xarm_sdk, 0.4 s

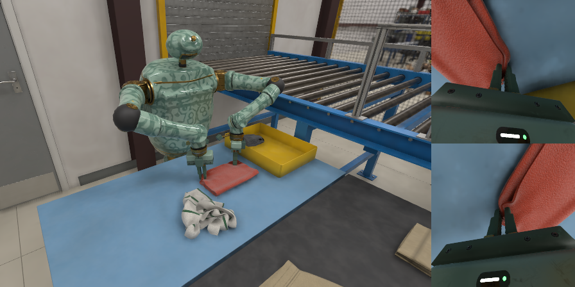R 406 -102 20, 8 9 -99, 66 74 12, 9. L 403 96 19, 10 -8 -99, -74 66 -13, 8. Base. Camera 1138 -631 655, -69 56 -46, 62 78 3
right.set_servo_cartesian([406.0, -102.3, 19.6, 173.1, -0.1, 138.0])
right.set_gripper_position(69)
left.set_servo_cartesian([402.5, 95.7, 19.0, -172.7, 0.3, -131.6])
left.set_gripper_position(61)
base.move(0.0, 0.0, 0.0)

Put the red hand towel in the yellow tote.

right.set_servo_cartesian([428.8, -102.7, 46.1, 174.6, 0.4, 138.5])
right.set_gripper_position(41)
left.set_servo_cartesian([420.1, 96.3, 47.3, -174.1, 0.8, -130.2])
left.set_gripper_position(34)
base.move(0.2, 0.0, 0.0)
